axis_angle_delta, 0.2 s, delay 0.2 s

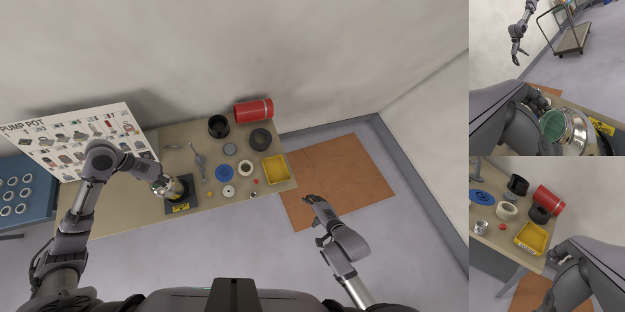R 230 -340 173, 0 0 -100, 99 15 0, 96, tips 15 -12 123, 26 105 124, 5 106 125, -16 106 122, -40 102 103. L 334 321 282, -3 3 -100, 26 97 2, 46, tips 15 -15 124, 23 -78 125, 5 -74 125, -12 -43 56, -28 -40 51. Base. Camera 214 1 924, 35 1 -94, 2 -100 0

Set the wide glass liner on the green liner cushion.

right position: 0.0 0.0 0.0
left position: 0.0 0.1 -0.1; rotation: 0.87 0.41 -0.30 0.1; gripper: 3.2; thumb: 0.4 -3.0 -0.7; index: -0.1 1.6 -0.3; middle: 0.0 1.4 -0.5; ring: 0.0 0.0 0.0; little: 0.0 0.0 0.0
base: 0.0 0.0 0.0
